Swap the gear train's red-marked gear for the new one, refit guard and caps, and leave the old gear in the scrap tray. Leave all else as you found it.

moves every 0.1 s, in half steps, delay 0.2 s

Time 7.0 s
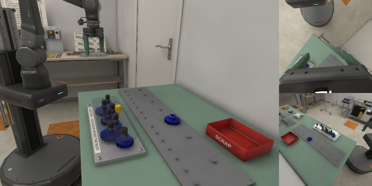C521 R443534481500600500541500591110e361435497

hold
B501498501
B502493505
R498500499 B505487510
B507480515
B510474519
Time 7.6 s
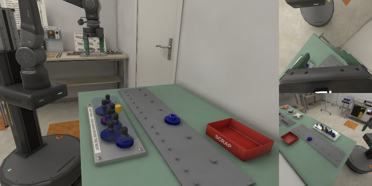C521 R443534481500600500541500591110e361435495

B512468523
B514462528
B516456532
B519452536
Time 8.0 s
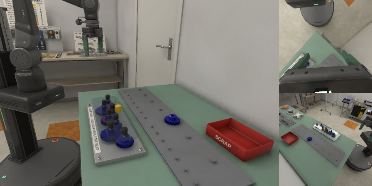C521 R443534474500600500535500594110e361435485

B521448539
B522444542
B523440544
B524437546
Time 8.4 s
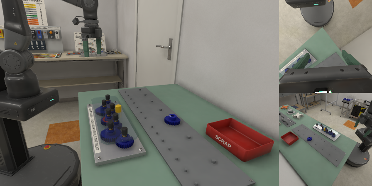C521 R445534465500600500526500597110e362435466

B526435548
B527434550
B527433550
B527433550
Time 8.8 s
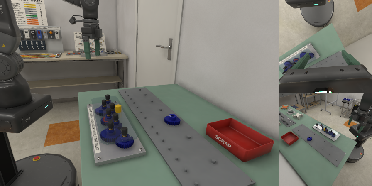C521 R448534450500600500510500599110e366435441

B526434550
B526435549
B525436548
B525438546
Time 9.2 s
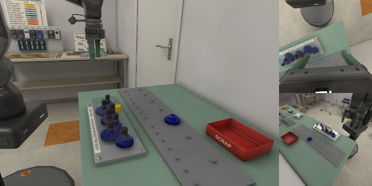C521 R455534436500600500495500600110e374435415

B523441543
B521445541
B520449538
B518453535
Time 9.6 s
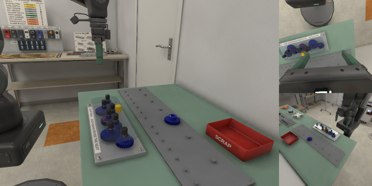C521 R462534424500600500481500598110e385435392

B516458531
B514464527
B511470522
B509476518
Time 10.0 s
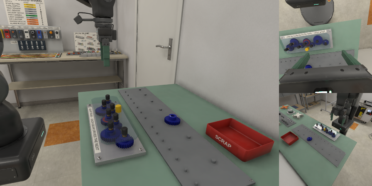C521 R469534417500600500471500596110e396435376

B506482513
B504488508
B502495504
hold
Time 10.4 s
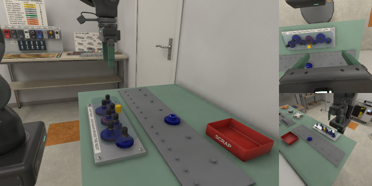C521 R472534413500600500467500594110e402435368

hold
hold
hold
R490508512500500500460
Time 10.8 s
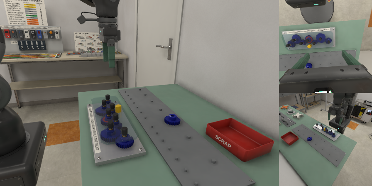C521 R472534413500600500466500594110e403435367

R482522526500500500460
R484550523500500500460
R492576514500502500460
R497588507500502500460
R497590503500500500472
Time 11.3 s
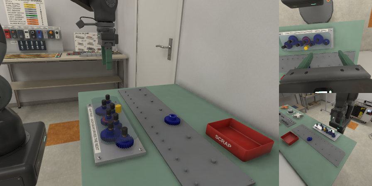C521 R469540417500600500466500594076e405435370

R497588500
R498584499
R498566499
R498546499
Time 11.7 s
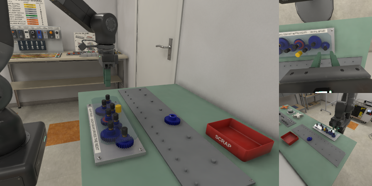C521 R469559418500600499467501594030e413438380

R500526500
R498514499
hold
hold
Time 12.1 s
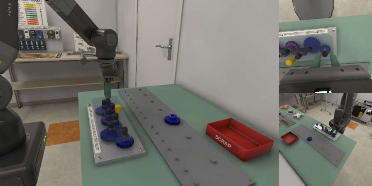C521 R469571418500600499467501594030e419441387

R501498498501502498470
hold
hold
R499498502502500501500
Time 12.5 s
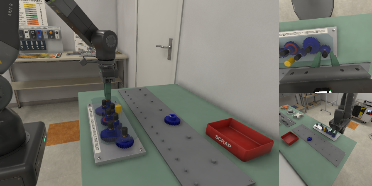C521 R469571418500600500468500595026e420441387

hold
hold
R498478499
R506458499
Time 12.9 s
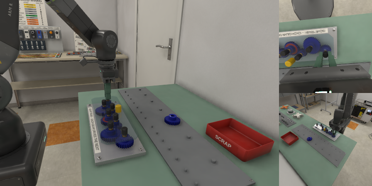C521 R469571418500600500468500595017e420441387

R535460510
R565482521
R575514525
R566542520
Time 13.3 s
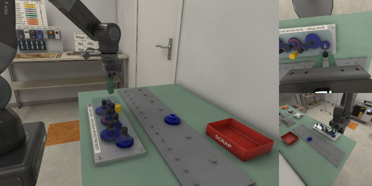C521 R474565420500600500467500595017e418440384

R544566512
R521574506
R504560501
R498540499
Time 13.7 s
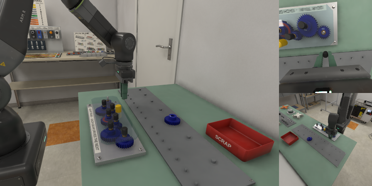C521 R486573424499600500467500595017e431446393

R497522497
R498512499500500500512
hold
hold
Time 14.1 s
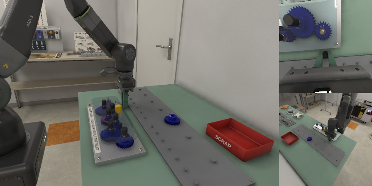C521 R486583424500600500467500595017e437451398

hold
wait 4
R497498497
hold
hold
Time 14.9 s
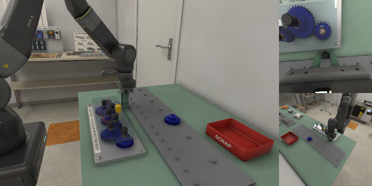C521 R486584424499600500467500595029e437451399

hold
R500478497
R498456496
R493436492
R487426487
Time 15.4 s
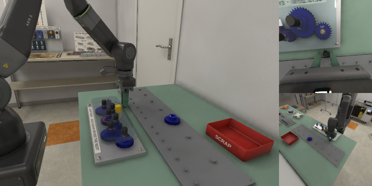C521 R486581424500600500467500595029e436450398

R471432472
R457446455
R448468443
R442488438
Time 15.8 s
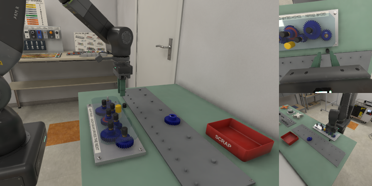C521 R482567419500600500467500595029e427443389

R441504440
R449514446
R468526466
R489534488
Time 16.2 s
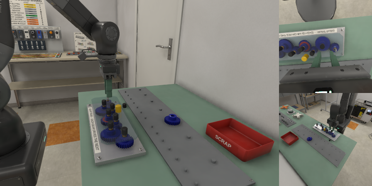C521 R472564408500600500468500595029e416438378

R500528500
R500514500
R498504499
hold
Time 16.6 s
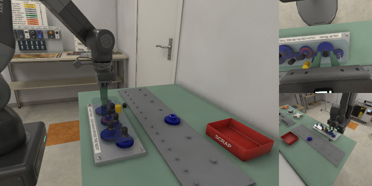C521 R468571404499600500467500595029e417438379

hold
R500498500501498498471
hold
R500500500500500500500
hold
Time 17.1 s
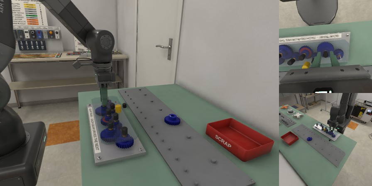C521 R468571404500600500467500594029e417438379

hold
hold
hold
hold
R500478497
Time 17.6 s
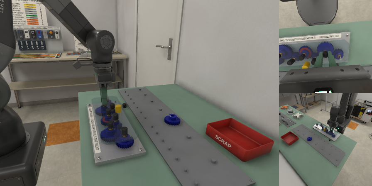C521 R468571404500600500467500594017e418438380

R506458499
R541460513
R580480526
R596510531
R587536529
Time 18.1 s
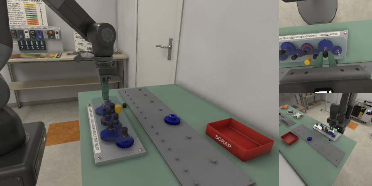C521 R471565405500600500467500594017e416438377

R559562519
R532578511
R512568504
R502544501
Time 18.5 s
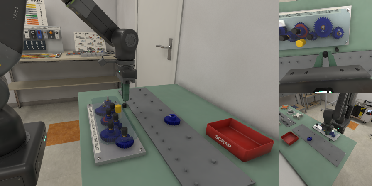C521 R488570411499600500467500594017e432445387

R497522497
R497512497501500498512
hold
hold
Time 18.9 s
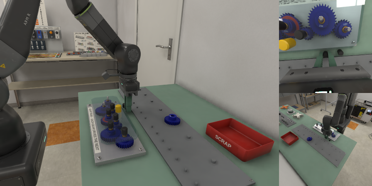C521 R491583412500600500467500594017e439450393

hold
hold
hold
hold
hold
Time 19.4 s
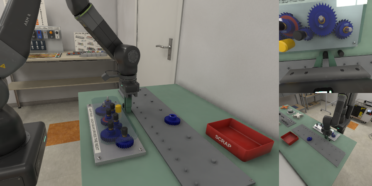C521 R491583412500600500467500594017e439450393

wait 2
R498480499
R498456499500502500500
R495432496500512500500
R492420491500522500500
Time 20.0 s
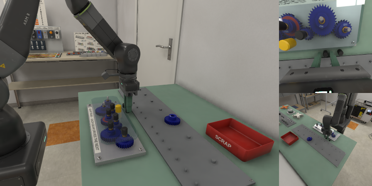C521 R491582412500600500467500594029e438449392

R484418479500528500500
R472426467499528502500
R458452451499528502500
R449482439500528500500
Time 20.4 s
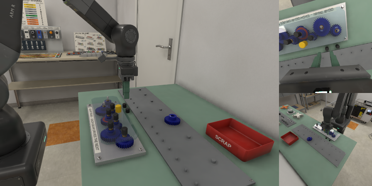C521 R488564409500600500483500599029e428442384

R454516445500528500500
R466542460500524500500
R481550479500514500500
R493542492
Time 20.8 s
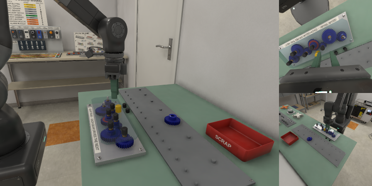C521 R479563397500600500504500600029e418438375

R498528499
R500514500
hold
R498500499
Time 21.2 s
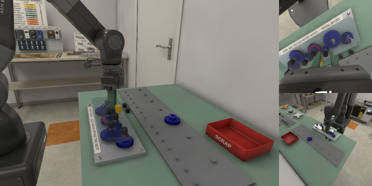C521 R477571395500600500508500600029e422439377

R498500499500502500471
hold
hold
hold
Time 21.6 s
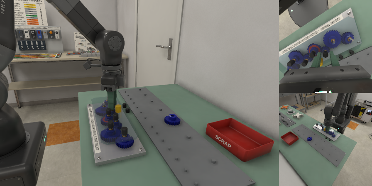C521 R477571395500600500509500600029e423439378

hold
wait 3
R498476499
R503456500500498500500
R519444505500488500500
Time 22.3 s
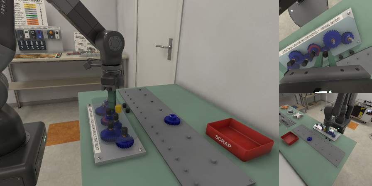C521 R477571396500600500509500600017e423440378

R543450514500476500500
R561478520500472500500
R566512523500472500500
R553544517500472500500
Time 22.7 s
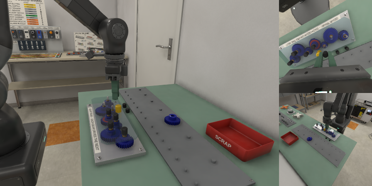C521 R482561397500600500500500600017e419438375

R534566512498472499500
R518576507498474499500
R507574503501476498500
R501558498501484498500
